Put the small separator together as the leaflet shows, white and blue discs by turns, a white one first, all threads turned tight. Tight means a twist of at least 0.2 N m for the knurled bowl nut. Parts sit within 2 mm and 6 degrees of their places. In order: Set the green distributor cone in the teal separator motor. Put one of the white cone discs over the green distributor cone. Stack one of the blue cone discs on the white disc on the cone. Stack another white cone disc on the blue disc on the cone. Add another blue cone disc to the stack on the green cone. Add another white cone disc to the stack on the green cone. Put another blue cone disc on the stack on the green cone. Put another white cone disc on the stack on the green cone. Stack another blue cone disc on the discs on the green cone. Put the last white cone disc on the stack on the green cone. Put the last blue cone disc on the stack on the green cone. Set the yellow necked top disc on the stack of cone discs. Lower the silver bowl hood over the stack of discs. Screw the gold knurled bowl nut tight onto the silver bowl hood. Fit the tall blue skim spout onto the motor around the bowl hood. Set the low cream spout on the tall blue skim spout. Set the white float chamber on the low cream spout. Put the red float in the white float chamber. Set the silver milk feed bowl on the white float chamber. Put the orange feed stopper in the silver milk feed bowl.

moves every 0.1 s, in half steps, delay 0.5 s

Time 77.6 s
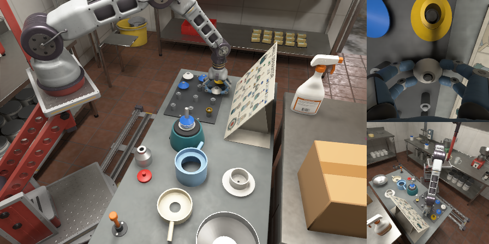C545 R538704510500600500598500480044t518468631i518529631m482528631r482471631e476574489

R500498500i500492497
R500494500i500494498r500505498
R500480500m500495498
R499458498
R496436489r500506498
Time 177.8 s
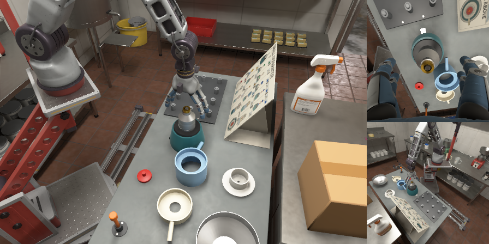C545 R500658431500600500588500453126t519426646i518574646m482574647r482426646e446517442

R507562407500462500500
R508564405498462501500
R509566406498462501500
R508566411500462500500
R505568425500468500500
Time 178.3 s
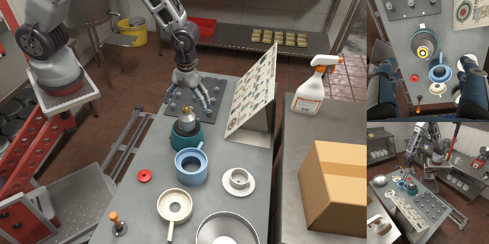C545 R501651420500600500595500468126t519426646i518574646m482574647r482426646e444517435

R503568443497476499500
R502554467497486499500
R500536483
R500518496500498500500
hold
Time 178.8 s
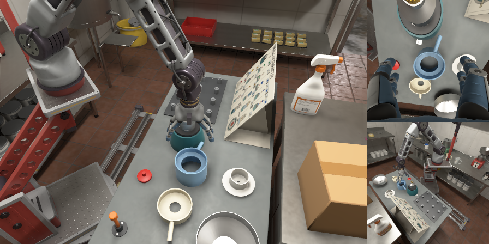C545 R503668396500600501600500501126t519426646i518574646m482574647r482426646e453532419

hold
R500498500
hold
hold
R501524497
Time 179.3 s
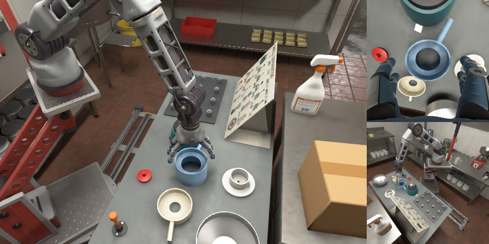C545 R503679390500600500599500511126t519426646i518574646m482574647r482426646e456539414

R501544497
R501548497
R497534499
R500524500
R500516500
hold
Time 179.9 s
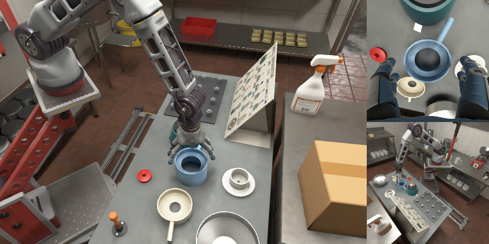C545 R504683389500600500599500511126t519426646i518574646m482574647r482426646e458542413

R500504500
hold
hold
Rt500502500i500498500m500498500r500502500
Rt500506500i500495500m500495500r500506500
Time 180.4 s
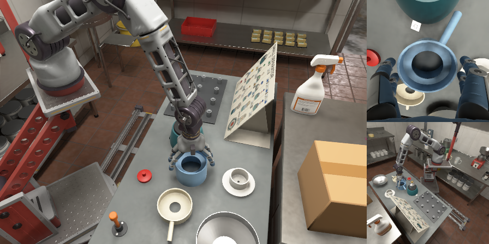C545 R504689389500600500599500511126t519426646i518574646m482574647r482426646e460546412

Ri500495500
Rt500505500i500495500m500496500r500505500
Rt500503500i500495500m500496500r500505500
Rt500503500i500495500m500496500r500505500
Rt500503500i500495500m500496500r500505500
Rt500503500i500495500m500496500r500499500
Rt500503500i500501500m500496500
Rt500498500i500501500m500496499
Rt500504502i500491502m500494502r500509502
Rt500515503i500475503m500479503r500525503
Rt500526502i500462500m500466501r500538501
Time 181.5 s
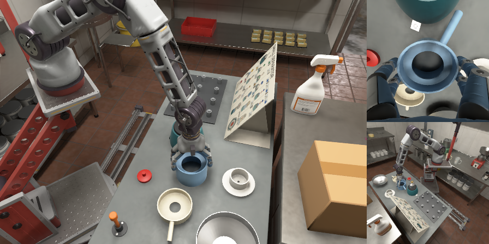C545 R504690389500600500599500511112t519436646i518563646m482563647r482435646e461546412

Rt500527501i500460499m500462500r500540500
Ri500460499m500462500
R500494500
R500486500500502500500
R500470504500510500500
R500454511500520500500
R499434520500538500500
R498426527500554500500
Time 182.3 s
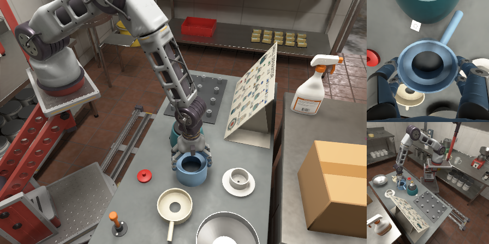C545 R504689389500600500599500511108t519438647i518562647m482561647r482438647e460546412

R497420531500566500500
R498422533500570500500
R496420534502572499500
R496422534502572499500
R496422534500572500500
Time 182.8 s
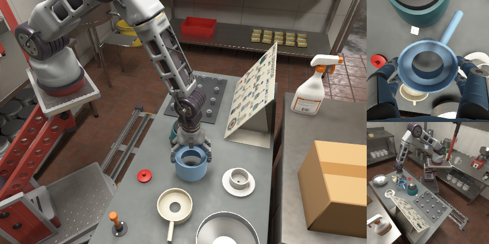C545 R504678392500600500599500490108t519438647i518562647m482561647r482438647e455536417

R499424535500572500500
R499426535500572500500
R499430535502572499500
R499440535502572499500
R495454532502572499500
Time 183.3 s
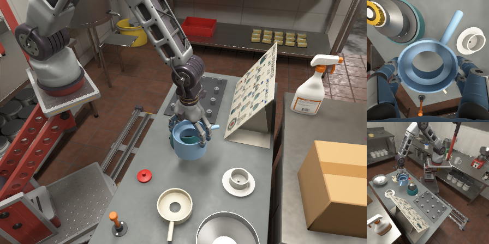C545 R502657401500600500574500432108t519438647i518562647m482561647r482438647e446521426

R498472533501570502500
R499484535501570502500
R499494535500572500500
R495498536500572500500
R496502534502572499500
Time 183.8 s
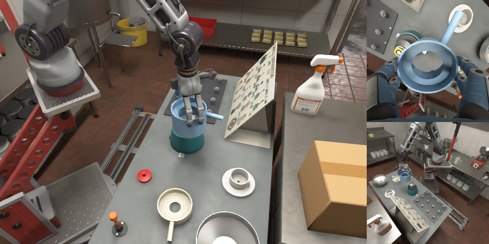C545 R502640410501600500517500401108t519438647i518562647m482561647r482438647e437512434

R499504535502572499500
R496504534500572500500
R497506536500572500500
R496506534500570500500
R497506531500564500500t499525501i501460499m501461500r501538500
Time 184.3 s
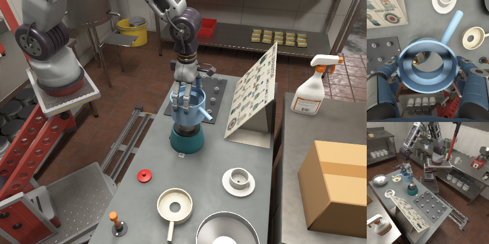C545 R501637419500600500454500411108t519438647i518562647m482561647r482438647e435510439

R499504524500550500500
R500504515500534500500
R498502507500516500500
R499500503
hold
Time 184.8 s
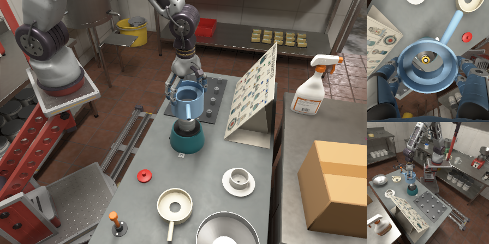C545 R500639428500600500410500457108t519438647i518562647m482561647r482438647e435509443

hold
R498518501
R498540501
R498562501
R498574501
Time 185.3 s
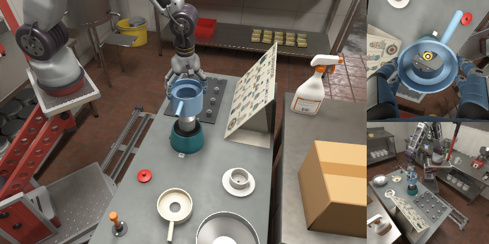C545 R500639431500600500403500477108t519438647i518562647m482561647r482438647e435509444

R498580501
R500574500i501460499m501461499r501539500
R500558500i501460499m501461499r501539500
R500542500i501460499m501461499r501539500
R498528501i501460499m501461500r501539500
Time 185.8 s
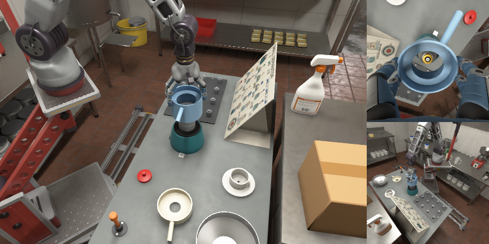C545 R499651431500600500403500476108t519438647i518562647m482561647r482438647e442515442

R500522500i501460499m501461500r501539500
R500518500i501460499m501461499r501539500
R502514499i501460499m501461499r501539500
R500506500t499525501i501460499m501461499r501539500
Ri501460499m501461500r501539500
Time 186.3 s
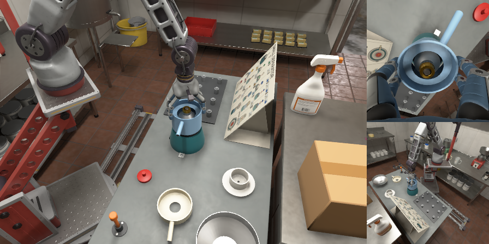C545 R500665431500600500403500476108t519438647i518562647m482561647r482438647e451523441

R498502501i501460499m501461500r501539500
Ri501460499m501461500r501539500
Rt499519502i501469501m501471501r501529502
Rt500506501i500490502m500490502r500510502
R500500500t500499500i500501500m500501500r500499500
R500498500
